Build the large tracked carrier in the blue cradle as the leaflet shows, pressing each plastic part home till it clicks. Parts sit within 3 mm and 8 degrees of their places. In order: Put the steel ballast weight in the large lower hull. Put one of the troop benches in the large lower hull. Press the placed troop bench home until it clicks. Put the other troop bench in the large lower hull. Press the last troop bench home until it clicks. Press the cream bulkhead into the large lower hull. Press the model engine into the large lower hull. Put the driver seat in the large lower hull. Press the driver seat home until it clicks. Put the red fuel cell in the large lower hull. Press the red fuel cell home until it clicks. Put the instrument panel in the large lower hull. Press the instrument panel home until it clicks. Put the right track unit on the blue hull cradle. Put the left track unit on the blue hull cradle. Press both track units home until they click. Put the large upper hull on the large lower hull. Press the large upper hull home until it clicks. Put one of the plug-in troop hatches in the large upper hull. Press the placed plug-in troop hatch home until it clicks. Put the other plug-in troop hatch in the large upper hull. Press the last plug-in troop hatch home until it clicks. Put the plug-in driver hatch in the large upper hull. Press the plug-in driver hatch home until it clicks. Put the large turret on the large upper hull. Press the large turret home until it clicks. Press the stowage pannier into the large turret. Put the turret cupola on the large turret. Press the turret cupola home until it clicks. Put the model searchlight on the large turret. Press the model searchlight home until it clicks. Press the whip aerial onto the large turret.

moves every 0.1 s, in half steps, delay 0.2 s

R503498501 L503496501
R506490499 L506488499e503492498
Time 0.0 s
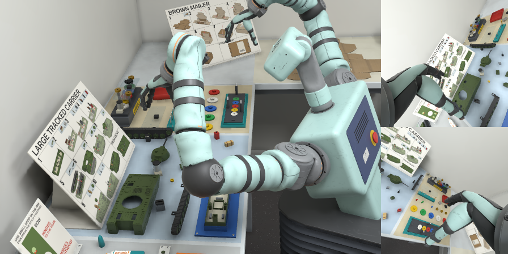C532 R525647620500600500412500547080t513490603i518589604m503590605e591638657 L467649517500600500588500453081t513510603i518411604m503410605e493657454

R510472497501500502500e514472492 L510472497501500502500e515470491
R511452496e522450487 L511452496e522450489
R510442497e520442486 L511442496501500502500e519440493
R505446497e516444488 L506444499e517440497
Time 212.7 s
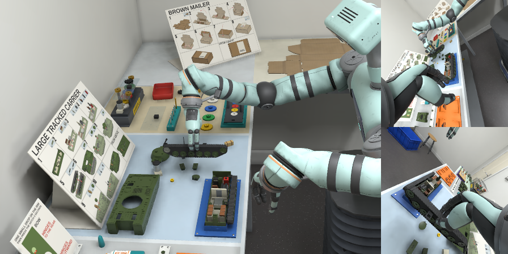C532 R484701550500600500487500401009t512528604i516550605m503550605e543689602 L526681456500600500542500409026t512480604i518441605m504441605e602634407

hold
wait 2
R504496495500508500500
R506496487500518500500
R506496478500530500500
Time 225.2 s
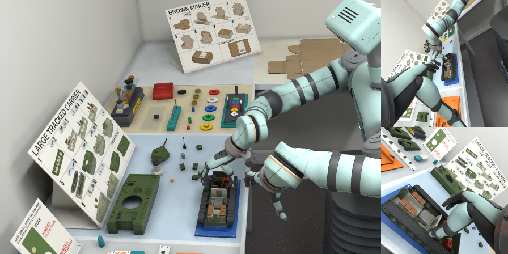C532 R499710515500600500401500512054t513505605i518571605m504572605e543686581 L526681456500600500542500409081t513531589i518390589m503389591e602634408

R540472590499478498500t500509500i500495500m500495500
R543476596501476497500t500505500i500498500
R543478596502476499500t501512498i500490498m500495499
R542476594502478499500t500502500i500498500m500498500e530512598
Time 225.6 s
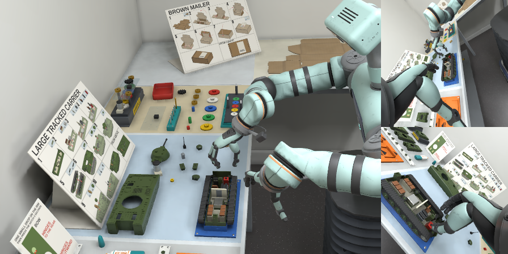C532 R506703531499600499400499497033t513515605i518561605m504561605e541683600 L526681456500600500542500409081t513531589i518390589m503389591e602635408

R542476594501478497500t500510498i500494499m500497499e537514594
R541478597501476497500t499499500i500503500m500501500e544512595
R541478597502476499500i500503500e552512592
R541476597502476499500e560512585
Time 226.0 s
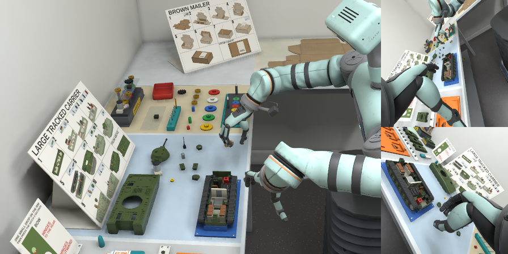C532 R515699552500600500402499480021t513523604i518556605m504558605e548685622 L526681456500600500542500409081t513531589i518390589m503389591e602634407

R543476596502476499500m500500501e568512583
R543478596501478497500e574512577
R543478596501478497500e580512571
R540478595502476499500e582512563
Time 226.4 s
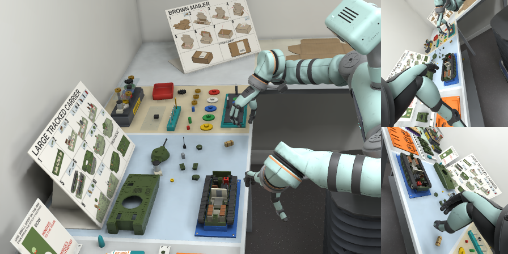C532 R524694572499600500407499462026t512521604i518559605m504559605e561688641 L526681456500600500542500409081t513531589i518390589m503389591e602634408

R540478595502476499500e584512555
R543476596500476500500e585510545
R543476596502476499500e580510536
R540478595502476499500e573508529
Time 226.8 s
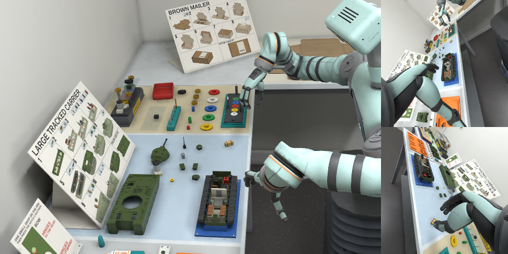C532 R531690590500600500414500449026t512520604i518559605m504559606e579690655 L526681456500600500542500409081t513531589i518390589m503389591e602635407

R540478595502478499500e567504523
R539478589501478497500e558500519
R536478581502480499500e549494515
R531482568502482499500e540492513
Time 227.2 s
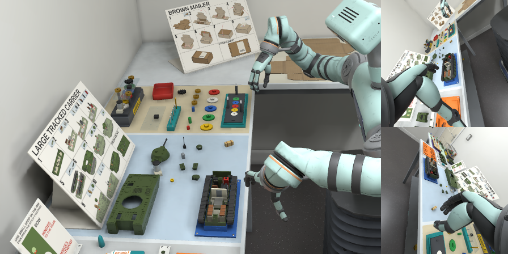C532 R541685613499600500426499433026t512520604i518559605m504559606e596693662 L526681456500600500542500409081t513531589i518390589m503389591e602635407

R525486555502486499500e531490509
R520488542502490499500e523490507
R515490529502494499500e515492505
R507494517502496499500
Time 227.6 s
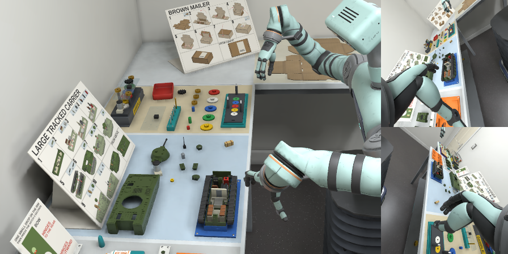C532 R547682627499600500435499424026t512520604i518559605m504559606e605692664 L526681456500600500542500409081t513531589i518390589m503389591e602635407

R505496509
hold
R503498501500500500500
hold
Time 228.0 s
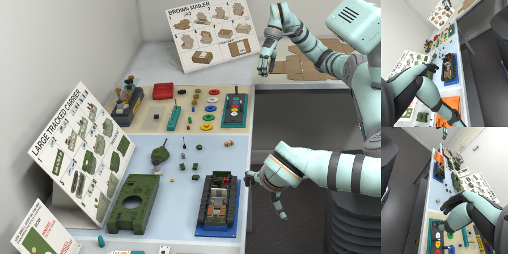C532 R548681630500600500437500423026t512520604i518559605m504559606e607690665 L526681456500600500542500409081t513531589i518390589m503389591e601635407

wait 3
R503496501
hold
hold
L501498502t499498503i500502503m500503503
L489502509500496500500t499498502i500501502m500501501
L474506518500490500500t500494505i500505503m500503501
L457510530500486500500t500499500i500502501
L443514541500482500500t500495504i500505503m500503502
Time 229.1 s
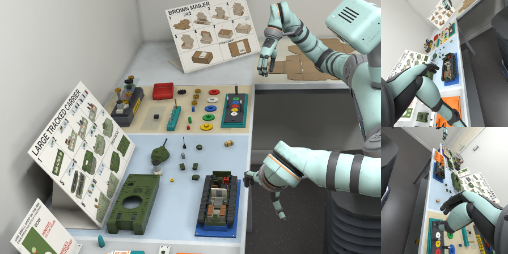C532 R548681631500600500437500423026t512520604i518559605m504559606e607690665 L526681457500600500542500409081t513530590i518391591m503390592e600635407

L430518551501476502500t500501499i500499500m500501501
L420522557501472502500t500498502i500502502
L415522560499472503500t500502498i500498499
L415522560499472503500t500502499
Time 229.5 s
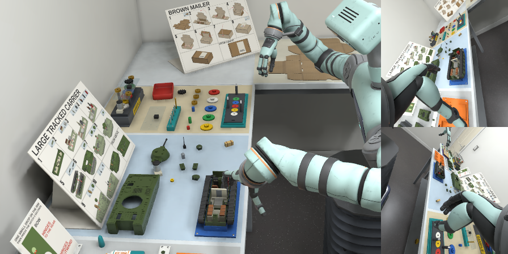C532 R548681631500600500437500423026t512520604i518559605m504559606e607690665 L513685466501600500555500417081t513526594i518395594m503393593e585641407

L416522562499472503500
L417522561499472503500e404536550
L416522559499470503500
L415522560499470503500
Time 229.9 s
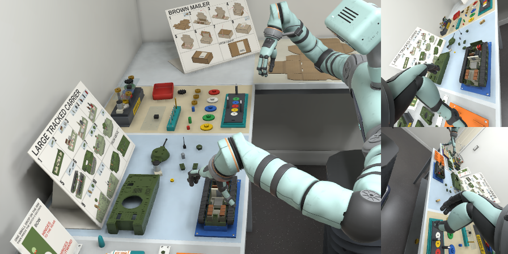C532 R548681631500600500437500423026t512520604i518559605m504559606e608690665 L493691479501600500571499430081t513528592i518394593m503393593e562653412

L415522560499472503500
L415522560500472504500
L416522559500472504500
L416522559499472503500
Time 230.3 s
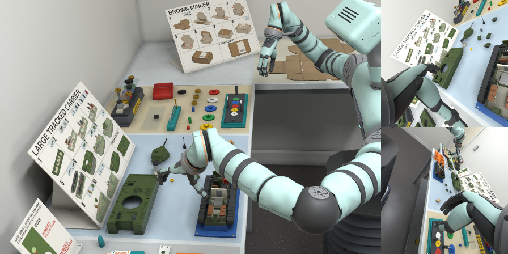C532 R548681631500600500437500423026t512520604i518559605m504559606e608690665 L474696492501600500585499447081t513528592i518393593m503393593e544659426

L416522559499470503500
L416522559499470503500
L421522554499474503500
L429524549499476503500
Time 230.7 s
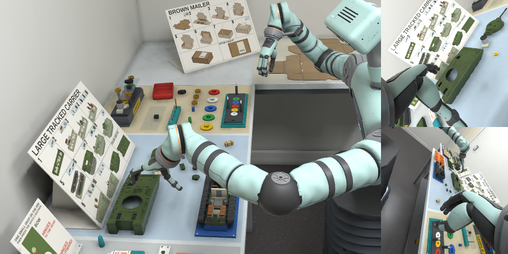C532 R548681631500600500437500423026t512520604i518559605m504559606e608690665 L455702505501600500594499467081t513528592i518393593m503393593e531663446

L445528537499482503500
L461530525499486503500
L479528512
L497524502
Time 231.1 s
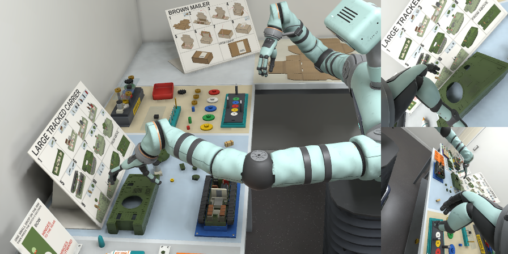C532 R548681631500600500437500423026t512520604i518559605m504559606e608690665 L440709516502600500599498483081t513528592i518393593m503393593e524666471

L502516496
L504506495499500503500
hold
hold
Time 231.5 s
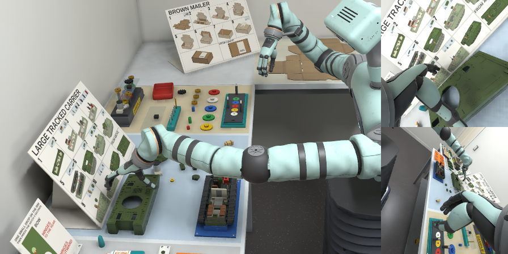C532 R548681631500600500437500423026t512520604i518559605m504559606e608690665 L437714518501600500599499486081t513528592i518393593m503393593e524669478

hold
L503498498
hold
hold
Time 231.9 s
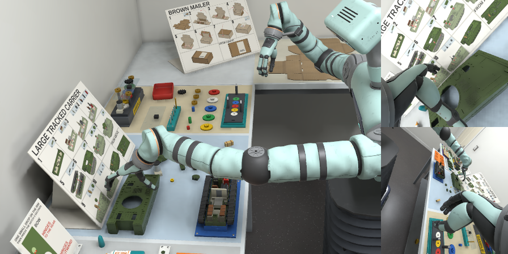C532 R548681631500600500437500423026t512520604i518559605m504559606e608690665 L437715518500600500599500486081t513528592i518393593m503393593e524669477

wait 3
R501496495 L506496494
hold
L505496497
R502498496
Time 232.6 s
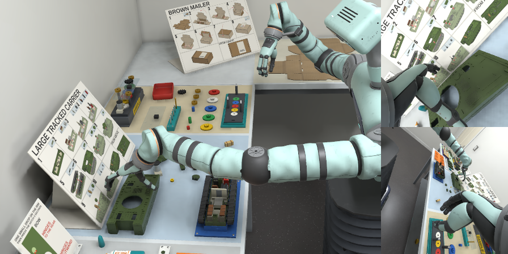C532 R548681631500600500437500423026t512520604i518559605m504559606e608690665 L437715518500600500599500487081t513528592i518393593m503393593e524669477

hold
hold
L504508495
L504522495
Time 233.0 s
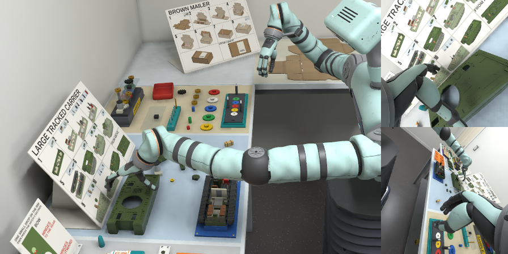C532 R548681630500600500437500423026t512520604i518559605m504559606e608690665 L437715518500600500599500487081t513528592i518393593m503393593e524669477

L504528495
L504528495502498499500
L502524496
L503518498501500502500
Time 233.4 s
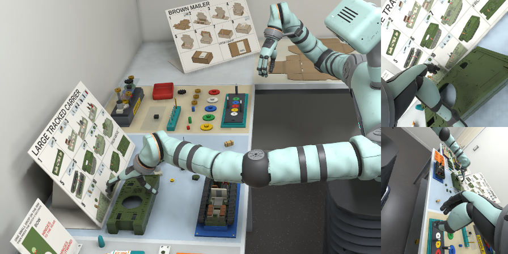C532 R548681630500600500437500423026t512520604i518559605m504559606e608690665 L437719518500600500599500486081t513528592i518393593m503393593e524672477

L506512499
L505506497
L503502498
L503498498
